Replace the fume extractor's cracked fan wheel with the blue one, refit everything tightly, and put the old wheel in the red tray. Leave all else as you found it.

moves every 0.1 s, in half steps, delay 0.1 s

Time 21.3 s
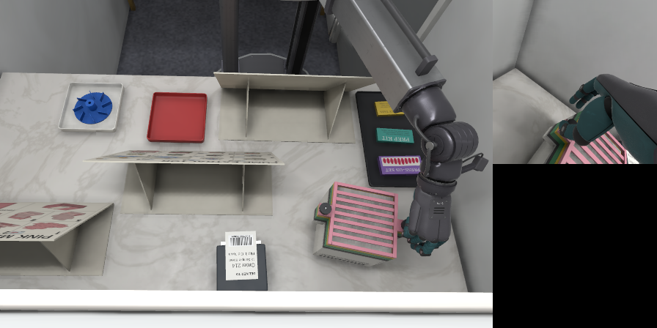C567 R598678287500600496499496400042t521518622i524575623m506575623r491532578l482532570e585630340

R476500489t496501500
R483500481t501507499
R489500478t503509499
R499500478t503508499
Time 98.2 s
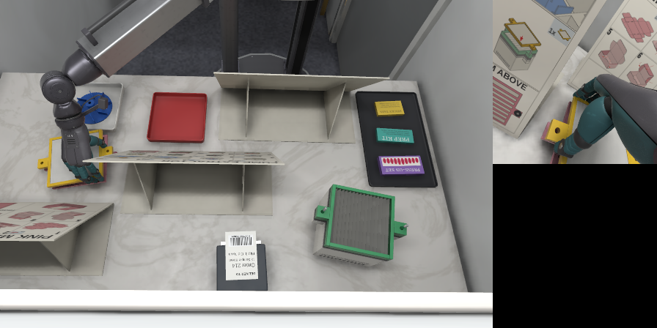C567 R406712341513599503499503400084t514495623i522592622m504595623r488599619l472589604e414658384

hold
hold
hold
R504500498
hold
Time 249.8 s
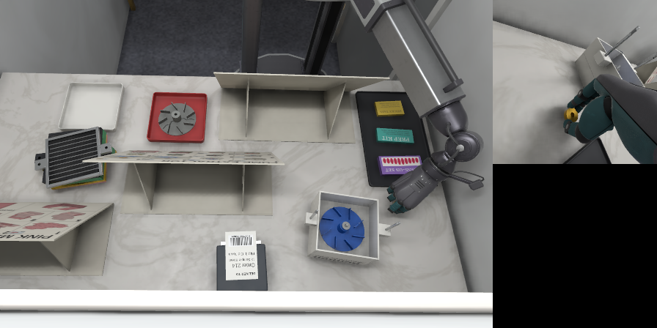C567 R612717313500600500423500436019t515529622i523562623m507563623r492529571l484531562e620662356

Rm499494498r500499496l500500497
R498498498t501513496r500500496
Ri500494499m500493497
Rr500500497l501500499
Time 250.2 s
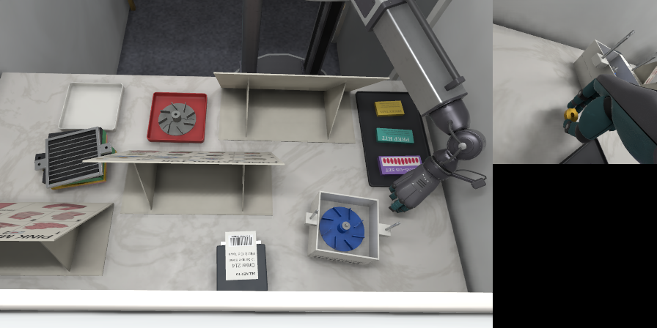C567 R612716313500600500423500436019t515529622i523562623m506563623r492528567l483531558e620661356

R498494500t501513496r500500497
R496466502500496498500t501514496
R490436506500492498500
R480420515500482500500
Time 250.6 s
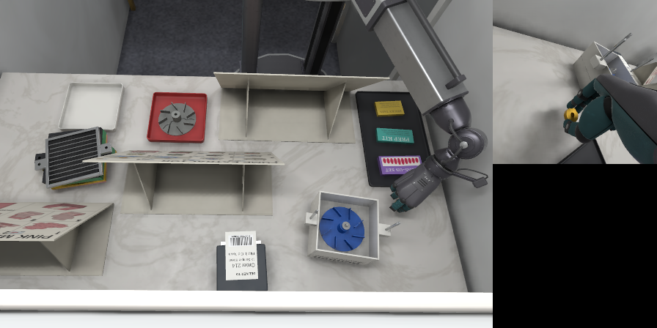C567 R612713313500600500424500435018t515529622i524561623m506563623r492528565l484531556e620658357

R471416523500474500500t501514495m500492497
R465428527500468500500t501515495
R461440527500466500500
R463454521500466500500
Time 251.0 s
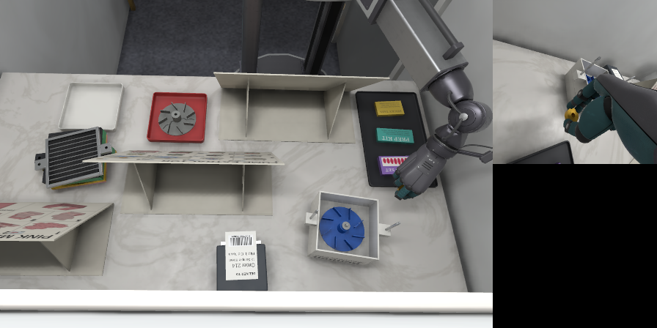C567 R606696318500600500437500423017t515529622i524560622m506563623r492528565l484531556e611644365

R462462515500466500500
R460470507500466500500
R458476497500468500500
R458484487500468500500
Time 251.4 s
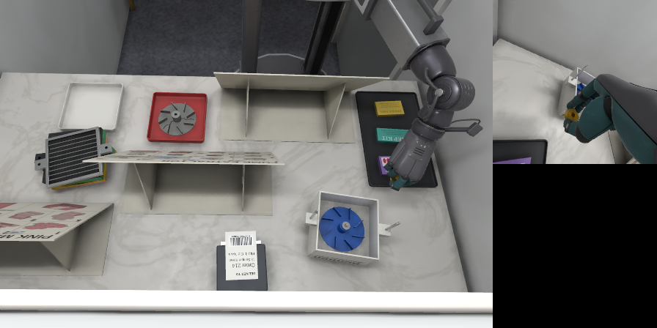C567 R598687321500600500459500409017t515529622i524560622m506563623r492528565l484531556e598636372

R457490481500466500500
R455496473500466500500
R455502467500466498500
R453506459500466498500
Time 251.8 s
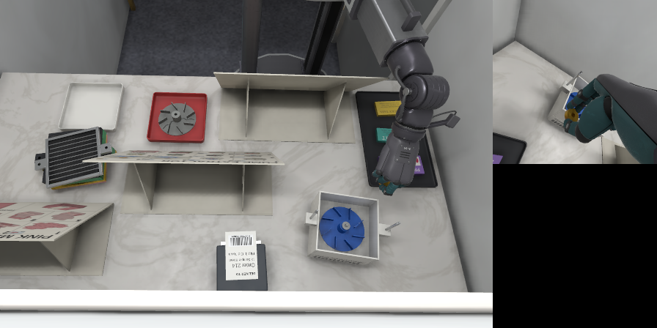C567 R589685317500600500483500401017t515529622i524560622m506563623r492528565l484531556e585634370

R453510455500466500500
R453512453500466500500
R452514450500466500500
R452514448500466500500
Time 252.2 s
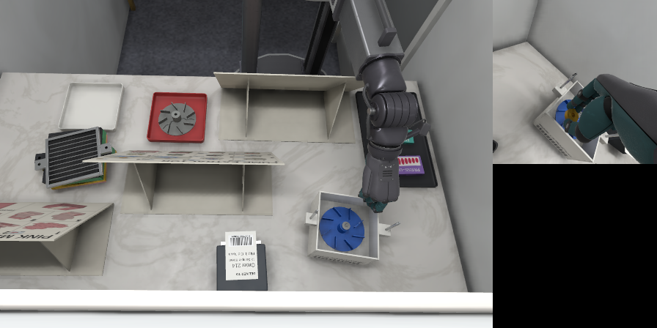C567 R580687308500600501509501400017t515529622i524560622m506563623r492528565l484531556e571636360

R454516451500468500500
R461524459500472500500
R471532469500478500500
R485524484
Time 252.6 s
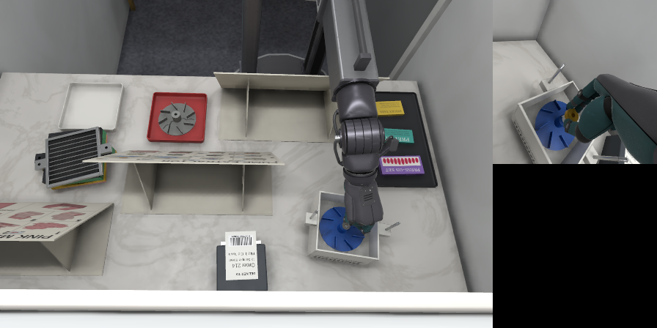C567 R570691298500600501532501405017t515529622i524560622m506563623r492528565l484531556e558639348

R492508494498498498500
Rm500491496
R500500500500500500500
hold
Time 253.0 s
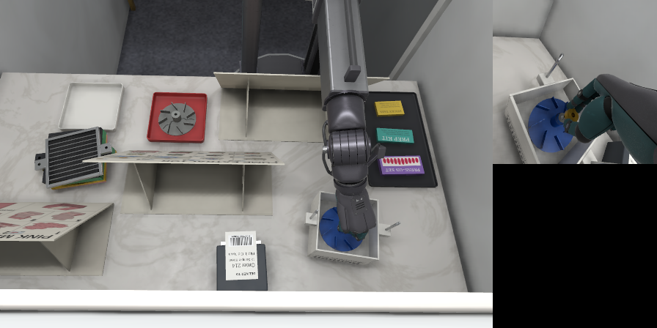C567 R568694296500600500537500407017t515529622i524560622m506563623r492528565l484531556e555642345

R502508498
R504516496
R504516498
R502514500
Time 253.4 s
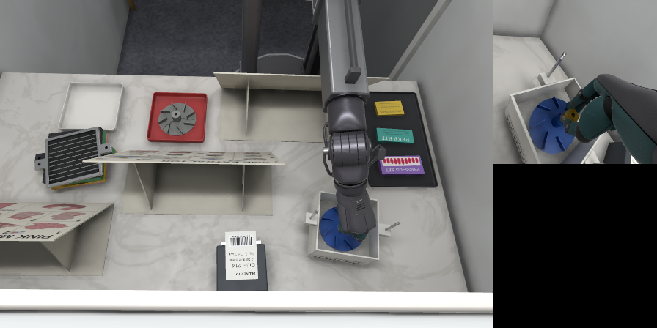C567 R569695295500600500537500407017t515529622i524560622m507563623r492528565l484531556e555643345

R500510500
R498508498
hold
R498502498
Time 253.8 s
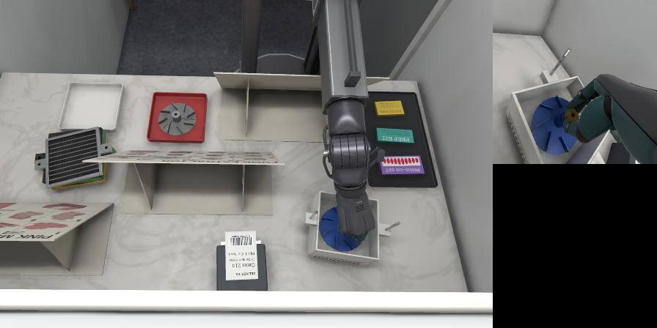C567 R569698295500600500537500407017t515529622i524560622m507563622r492528565l484531556e556646345

hold
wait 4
R498502498500534500500
R498502498500562500500
R500502498498546500500
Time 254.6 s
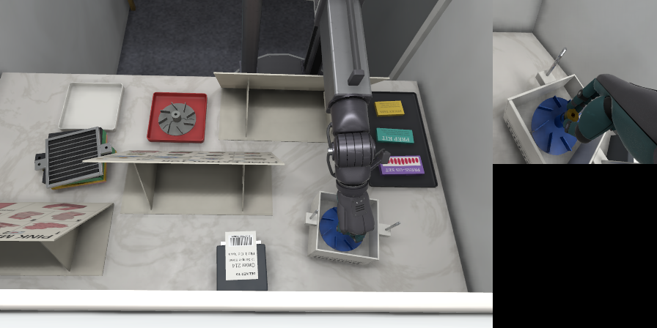C567 R569698295500600500521500402017t515529622i524560622m507563622r492528565l484531556e558646346

hold
Rt503516495
hold
Rt502512496i499497499m499494498
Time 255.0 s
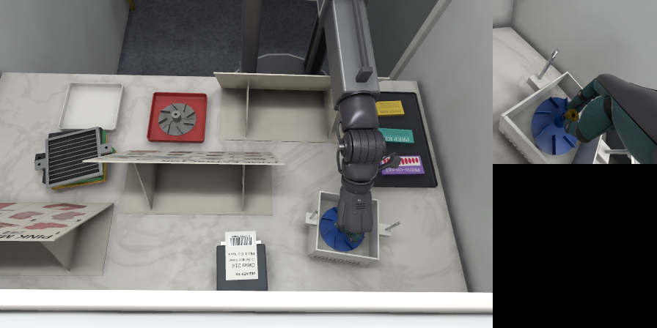C567 R569698295500600500508500400017t515529622i524560622m507563622r492528565l484531556e562646348

Rt500504499i500499500m500498499r500500499
Rt499500500i500501500m500501500r500500501
Rt500499500r499500500
R498502500i500501500m500501500r500500499
Rt500499500i500501500m500501500r500500499
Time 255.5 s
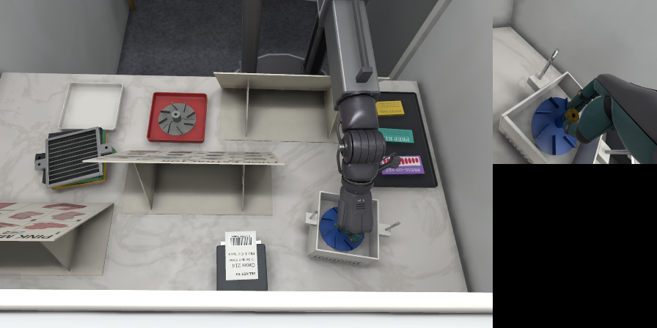C567 R569698295500600500508500400021t515527622i524561623m507564622r492528565l484531557e562646348

Rt500497500i500503501m500503500
Rt500493499i500510500m500507500r500500503l500500502
Rt500492499i500514500m500510500l499500508
Rt500495500i500511500r499502507l499500507
Rr499501506l499501510
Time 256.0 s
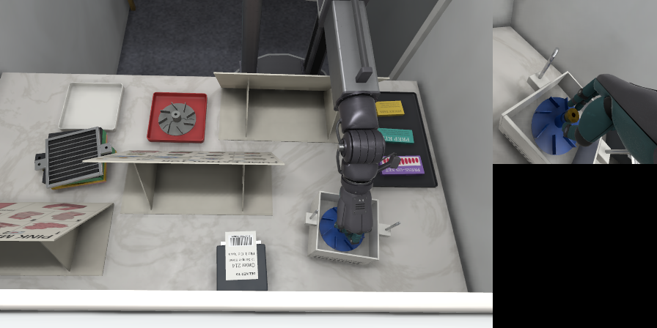C567 R569698295500600500508500400034t515521622i524569624m507571622r492528567l483530559e562646348

hold
Rt500501500r500501503l500501505
Rr500501503
Rl500501502
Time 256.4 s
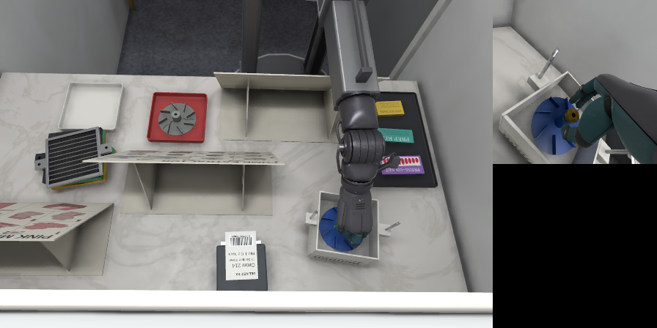C567 R569698295500600500508500400040t515520622i524575623m507575622r492530575l482531568e562646348

Rr500501502l500501502
Rl500501502
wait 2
R500500500502474500500
R500500500502448500500
R498500498500438500500
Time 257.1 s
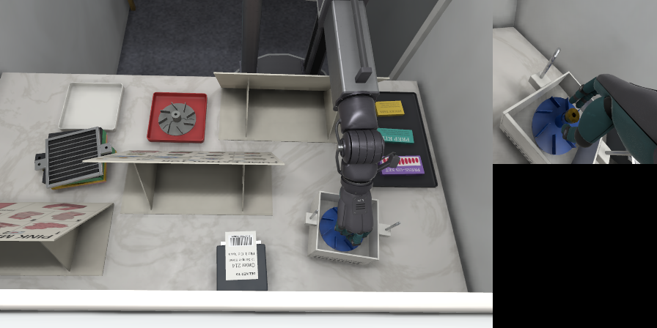C567 R569698295500600500515500401040t515520622i524575623m507575622r492531578l482532570e561646347

R498500498500442498500
R496498496496464496500
R500498494492486496500
R514500494
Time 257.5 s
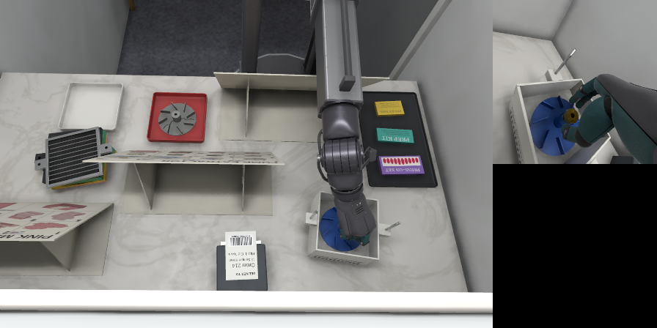C567 R569698295500600499551499414040t515520622i524575623m507575622r492531578l482532570e552646342

R528500493
R530500487
R525500481
R513500474t500505500
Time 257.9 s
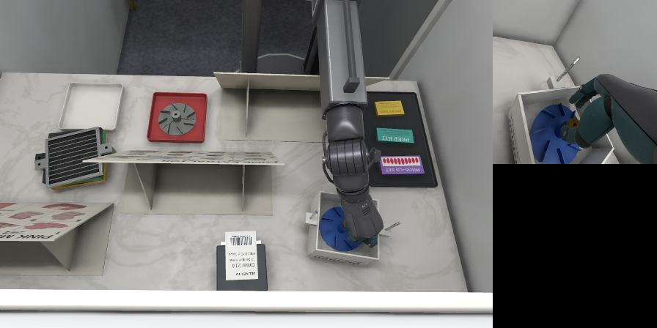C567 R574698293501600497552497415044t515516622i524575623m507575622r492531578l482532570e556647342

R503500470
R491500472t497508499
R481500477
R474502485t492503499
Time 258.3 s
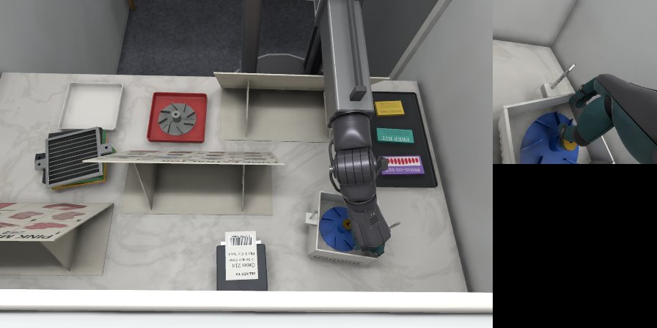C567 R576698288501600497552497414040t521521622i524575623m507575622r492531578l482532570e557647337

R470502493t491499500
R470502503t492495501
R474502511t494491502
R483504519t497488502
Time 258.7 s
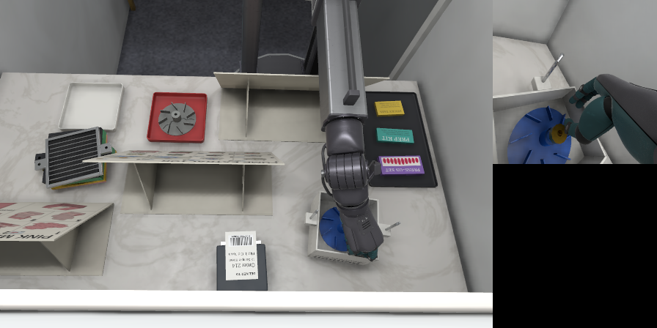C567 R571698286501600497552497414030t514530620i524575623m507575622r492531578l482532570e553646335

R491504524t499487502
R501502526t503487502
R509500522t505490501
R520500515t508495501
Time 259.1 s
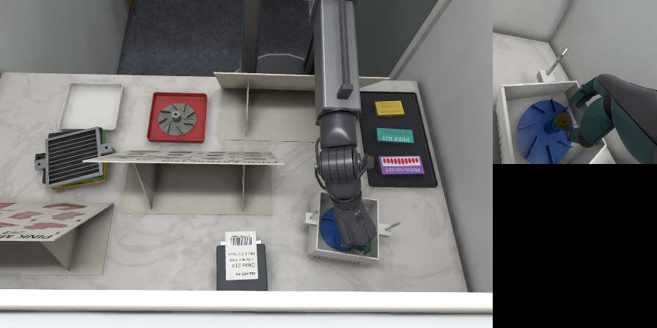C567 R569698291501600497552496415042t507519622i524575623m507575622r492531578l482532570e552647339

R522500507t506500500
R522500497t506503500
R520500487t504505500
R515500478t502507499
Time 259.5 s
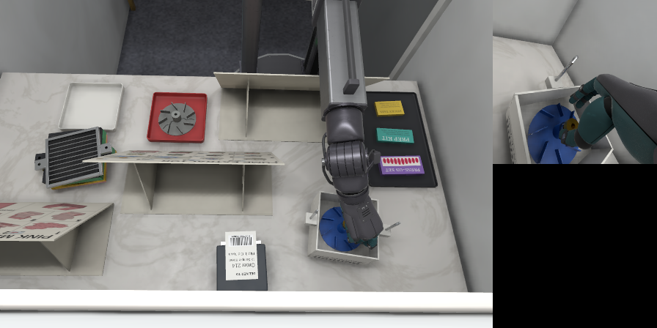C567 R573698293501600497552497415049t515512623i524575623m507575622r492531578l482532570e555647341

R505500474t500509499
R493502476t497509499
R483502477t495507499
R475500483t492506499
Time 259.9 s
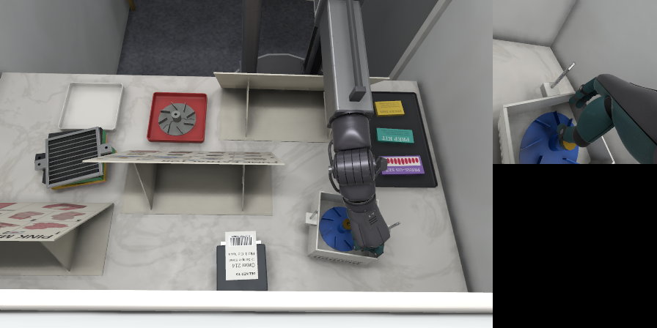C567 R576698288501600497552497414043t522518622i524575623m507575622r492531578l482532570e557647337

R470500491t490502499
R470502503t491497500
R476502513t493493501
R483502521t495490502
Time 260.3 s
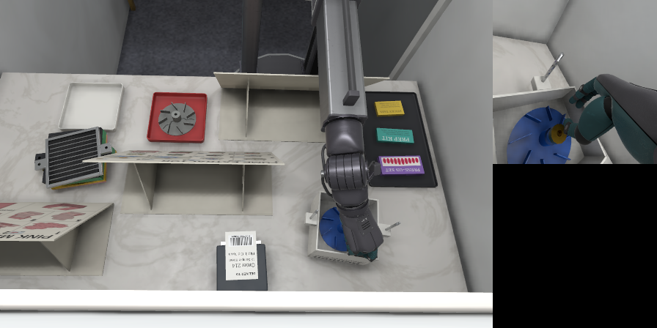C567 R571698286501600497551497414031t515530620i524575623m507575622r492531578l482532570e553647335

R491504524t498488503
R501504524t502487503
R509502522t505489502
R519500517t508493501
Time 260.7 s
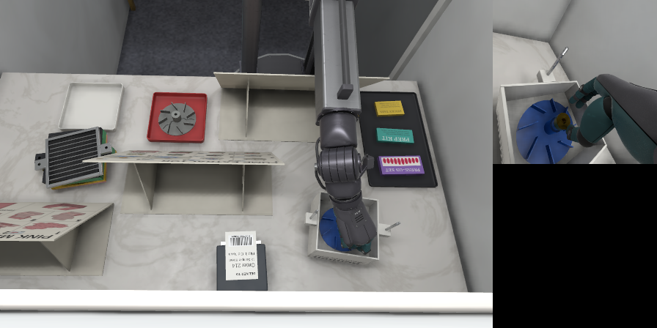C567 R569698290501600497552496415040t507521622i524575623m507575622r492531578l482532570e552647339

R524500509t509498501
R522500497t507502500
R520500487t505505500
R513500478t502507499
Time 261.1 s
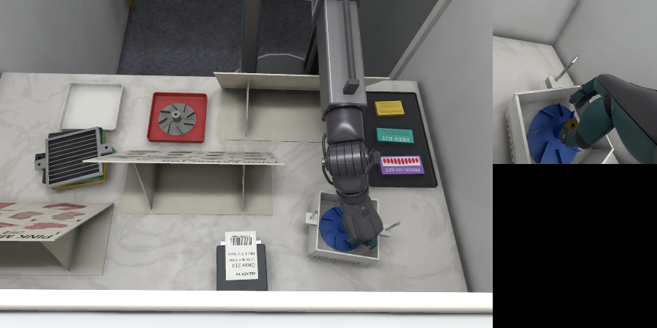C567 R574698293501600497552496415049t516512623i524575623m507575622r492531578l482532570e556647341

R505500476t500509499
R493500476t497508499
R485500478t495508499
R476502485t492506499
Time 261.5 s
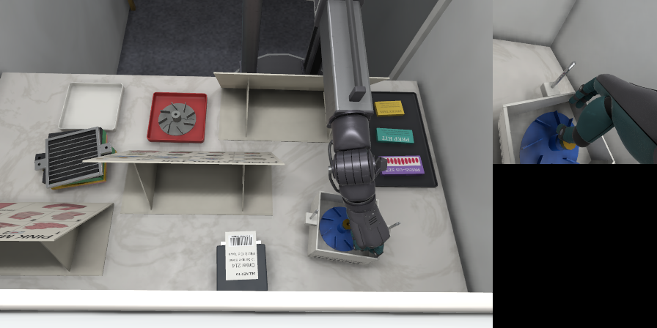C567 R576698288501600497552497414042t523518622i524575623m507575622r492531578l482532570e557647336

R470502493t490502499
R470502503t491497500
R474504513t492492501
R483504521t495489502
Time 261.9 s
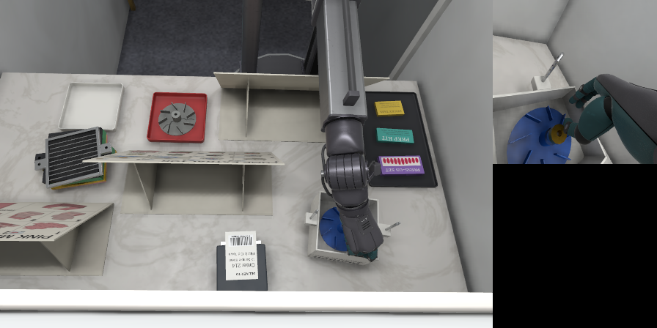C567 R571698286501600497551497414030t515530620i524575623m507575622r492531578l482532570e553647335

R491502524t498488502
R501500524t502489502
R511500522t505492502
R520500515t506496501
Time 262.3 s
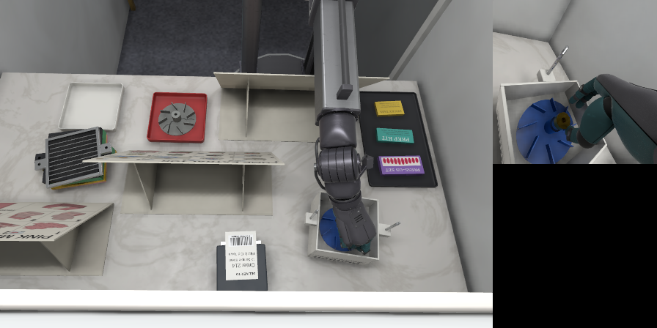C567 R569698291501600497552496415042t508518621i524575623m507575622r492531578l482532570e552647339

R524500507t507500501
R522500497t505504500
R520500487t504507500
R513500478t502508499
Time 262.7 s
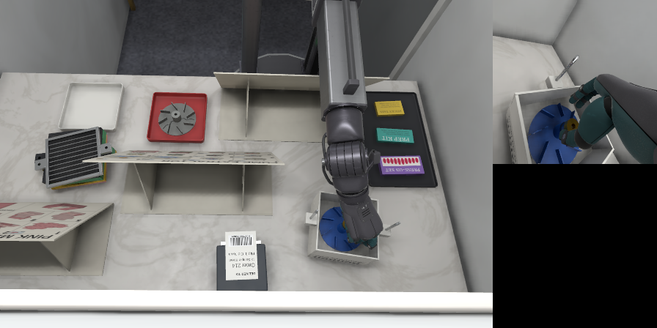C567 R574698293501600497552496415049t515512623i524575623m507575622r492531578l482532570e556647341

R503500474t500510499
R493500474t498511498
R485500478t494510498
R476502485t492507499
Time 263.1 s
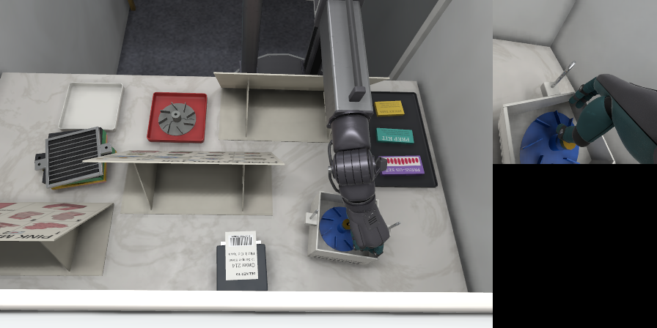C567 R576698288502600497552497414041t523519622i524575623m507575622r492531578l482532570e557647336

R470502493t491501500
R470502503t491497501
R474502511t493492501
R481504519t495489502
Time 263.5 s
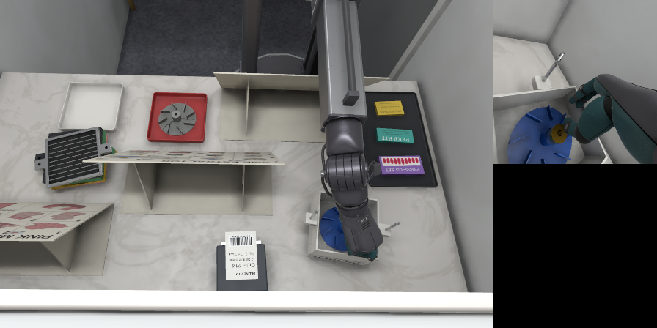C567 R571698286501600497551497414030t515531620i524575623m507575622r492531578l482532570e553647335

R491504524t498487502
R501502526t501487502
R507500524t505489502
R508500514t508493502
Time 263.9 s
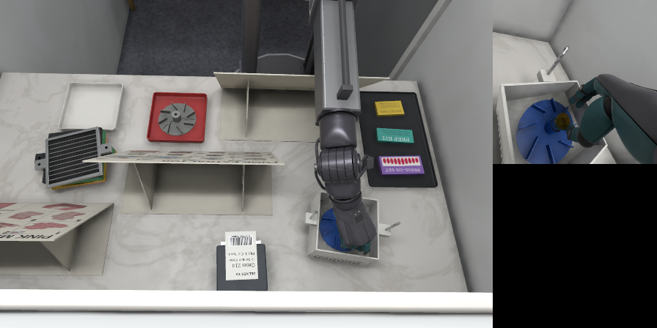C567 R569699291501600497552496415039t507521621i524575623m507575622r492531578l482532570e552647339

R504500504t508498501
Rt506501500
Rt504503500
R500500500t503505500
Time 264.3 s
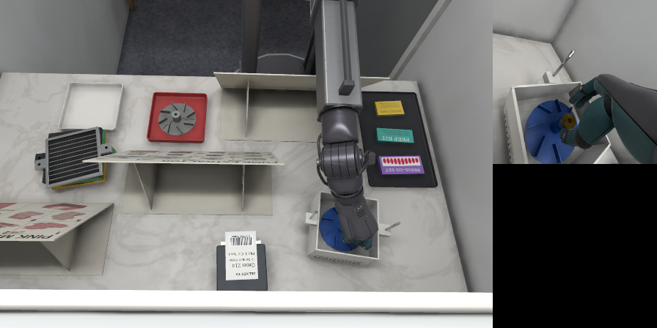C567 R570699292501600497552497415047t515513623i524575623m507575622r492531578l482532570e553647341

R510500502t501506500
R520500501t501507499
R522500493t500507499
R520500485t499508499
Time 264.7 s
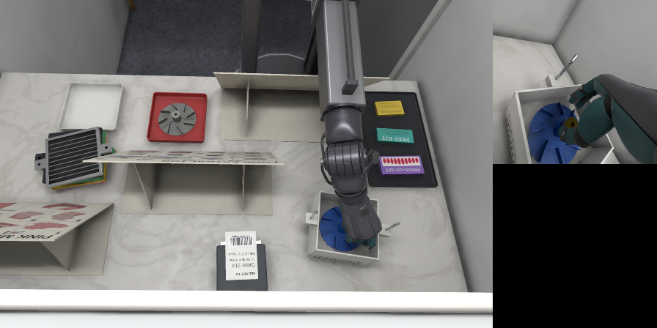C567 R573699293501600497552497414046t517514623i524575623m507575622r492531578l482532570e554647341

R513500478t499510499
R505500474t497511498
R493500474t495509498
R483502477t494506498
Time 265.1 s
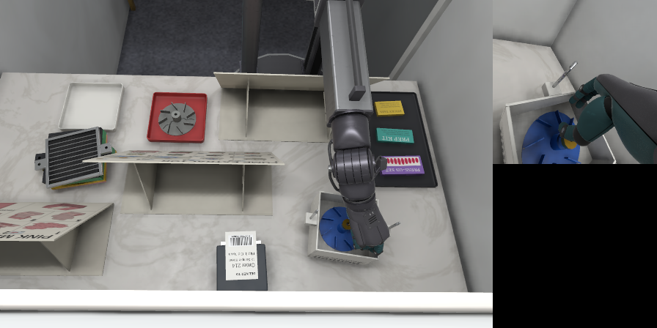C567 R576699289502600497552497414038t520522622i524575623m507575622r492531578l482532570e557647338

R474502485t493501500
R472502493t495497501
R474502503t496494502
R480500511t498492502
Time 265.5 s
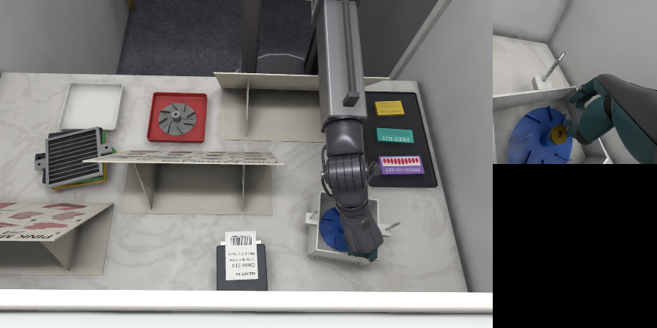C567 R571699286501600497552497414031t513529620i524575623m507575622r492531578l482532570e554647334

R485502520t500490502m500500501
R493500524t502491501
R501500524t504490501
R511500522t506492501
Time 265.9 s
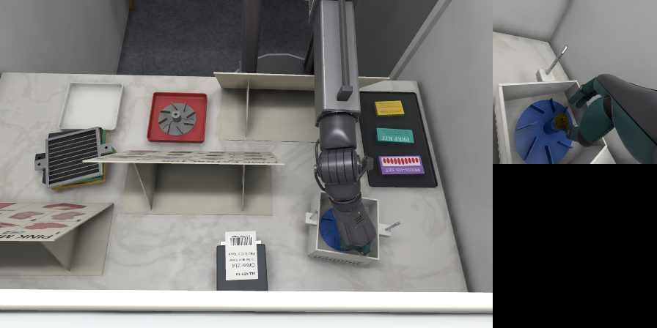C567 R569699290501600497552496415039t509522621i524575623m507575623r492531578l482532570e551647338

R522500515t508496501
R526500507t508500501
R524500495t506503500
R522500487t505506500
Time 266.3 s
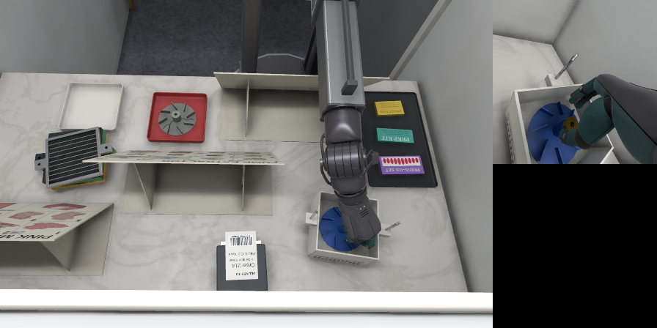C567 R573699293501600497552497415048t515512623i524575623m507575623r492531578l482532570e554647341

R515500478t502508499
R505500476t499509499
R493500476t497507499
R485500480t495505499
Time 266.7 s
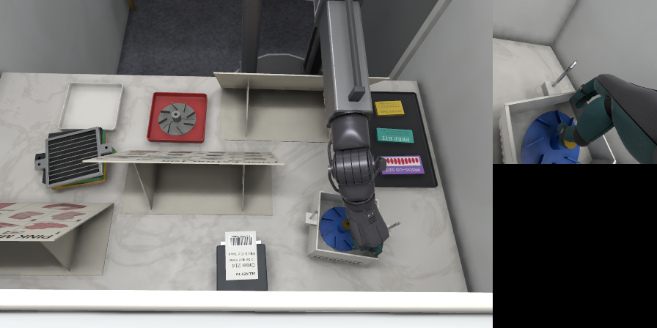C567 R576699289501600497552497414041t522519622i524575623m507575623r492531578l482532570e557647338

R476500485t492503499
R472502493t491499500
R472502503t491495501
R476502513t493492502
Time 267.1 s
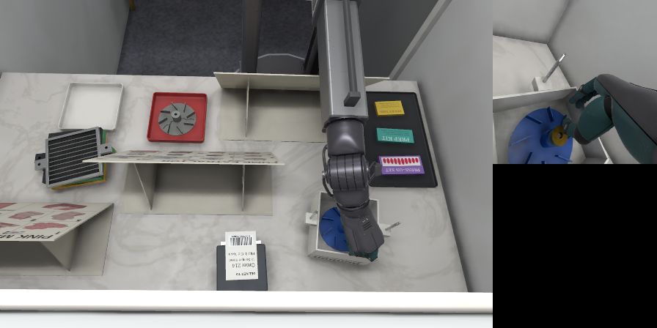C567 R572699286501600497552497414031t517529620i524575623m507575623r492531578l482532570e554647334

R483504519t495489502
R491504524t498487502
R503502526t502487502
R511500524t505491501
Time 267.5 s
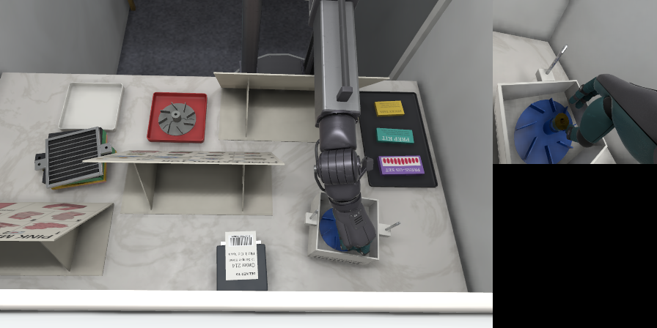C567 R569699290501600497552497415040t508520621i524575623m507575623r492531578l482532570e551647338

R520500515t506496501
R524500505t506500500
R522500495t505503500
R520500487t505506500
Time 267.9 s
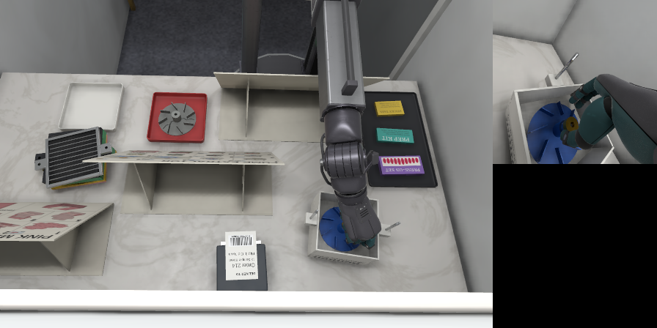C567 R573699293501600497552497414048t513511623i524575623m507575623r492531578l482532570e554647341

R515500478t503508499
R507500474t500510499
R495500474t498512498
R485500476t495511498
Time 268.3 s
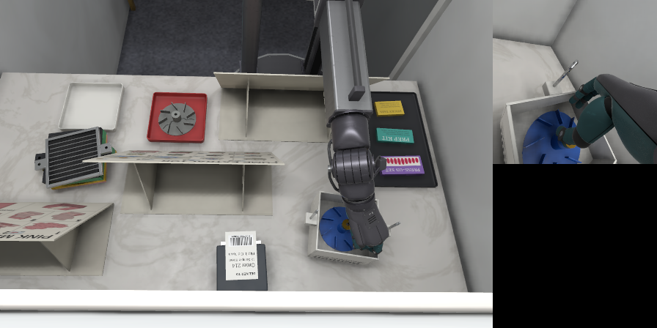C567 R576699289501600497552497414045t521515623i524575623m507575623r492531578l482532570e557648338

R475500483t493508499
R470502493t491502500
R470502503t491498501
R476502511t492493501
